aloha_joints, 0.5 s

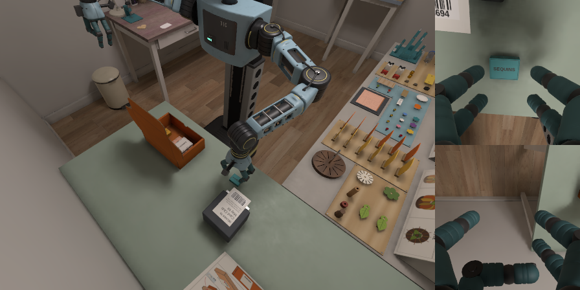R joints 119 49 -93 83 -78 104 124, 522 -280 332, 14 0 -99, -1 100 0, 58, tips 19 -37 131, 19 37 131, -19 37 131, -19 20 93. L joints 82 70 -89 85 -92 83 -70, 489 435 67, 0 0 -100, 9 -100 0, 48, tips 19 32 131, 19 -32 131, -19 -31 131, -19 32 131. Torso joints 654. Base. Camera 812 631 752, -43 -40 -81, -68 73 0
[1.430, 1.230, -1.555, 1.491, -1.613, 1.447, -1.218, 0.43, 0.019, 0.032, 0.131, 0.019, -0.032, 0.131, -0.019, -0.031, 0.131, -0.019, 0.032, 0.131, 2.074, 0.863, -1.629, 1.454, -1.360, 1.813, 2.172, 0.52, 0.019, -0.037, 0.131, 0.019, 0.037, 0.131, -0.019, 0.037, 0.131, -0.019, 0.020, 0.093, 0.654, 0.000, 0.000, 0.000]

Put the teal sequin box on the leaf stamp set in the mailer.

[1.368, 1.213, -1.574, 1.463, -1.626, 1.368, -1.278, 0.57, 0.019, 0.040, 0.131, 0.019, -0.040, 0.131, -0.019, -0.040, 0.131, -0.019, 0.040, 0.131, 2.074, 0.864, -1.629, 1.454, -1.360, 1.813, 2.172, 0.52, 0.019, -0.037, 0.131, 0.019, 0.037, 0.131, -0.019, 0.037, 0.131, -0.019, 0.020, 0.093, 0.654, 0.000, 0.000, 0.000]
